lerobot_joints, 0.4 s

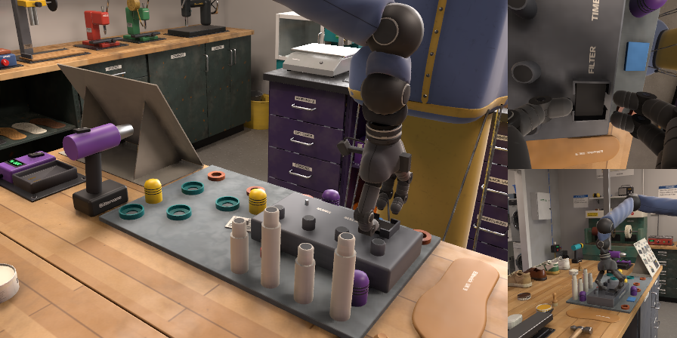R joints 101 5 -109 97 -70 19 1, 644 154 965, -18 0 -98, -98 -1 18, 49, tips 0 -37 160, 15 35 161, -15 35 161. Torso joints 755. Base. Camera 1459 473 1428, -73 -56 -39, -61 79 0
{"j1.pos": 101.2, "j2.pos": 4.9, "j3.pos": -109.4, "j4.pos": 97.2, "j5.pos": -70.2, "j6.pos": 18.7, "j7.pos": 1.3, "grip.pos": 32, "thumb_x.pos": 0.0, "thumb_y.pos": -36.7, "thumb_z.pos": 159.8, "index_x.pos": 15.2, "index_y.pos": 35.1, "index_z.pos": 161.4, "middle_x.pos": -15.2, "middle_y.pos": 35.2, "middle_z.pos": 161.2, "t1.pos": 755.2, "forward.pos": 0.0, "left.pos": 0.0, "turn_left.pos": 0.0}

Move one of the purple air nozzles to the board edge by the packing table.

{"j1.pos": 102.5, "j2.pos": 9.6, "j3.pos": -106.5, "j4.pos": 104.2, "j5.pos": -71.1, "j6.pos": 16.2, "j7.pos": 15.4, "grip.pos": 31, "thumb_x.pos": 0.0, "thumb_y.pos": -34.9, "thumb_z.pos": 159.0, "index_x.pos": 15.2, "index_y.pos": 34.9, "index_z.pos": 161.9, "middle_x.pos": -15.2, "middle_y.pos": 34.2, "middle_z.pos": 161.2, "t1.pos": 755.3, "forward.pos": 0.0, "left.pos": 0.0, "turn_left.pos": 0.0}
